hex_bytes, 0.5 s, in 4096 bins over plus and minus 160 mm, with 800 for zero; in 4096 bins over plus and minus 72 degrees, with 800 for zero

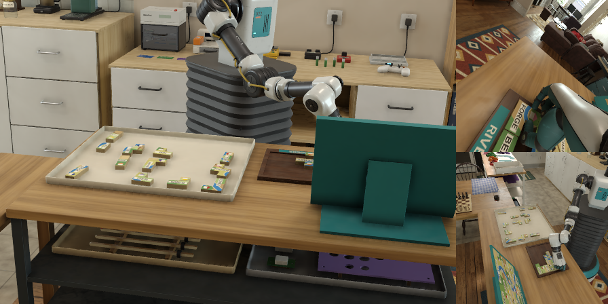R 383 695 1795, -1 100 2, 99 2 -16, 13, tips 18 27 107, 18 65 108, 6 45 63, -11 43 56, -22 42 51. Base. Camera 708, 1 35 94, 100 -3 0

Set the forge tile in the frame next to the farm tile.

807809810800800800C887F17AC80D7F087380E8007F28337F77ED81D7FB7F380E800800800
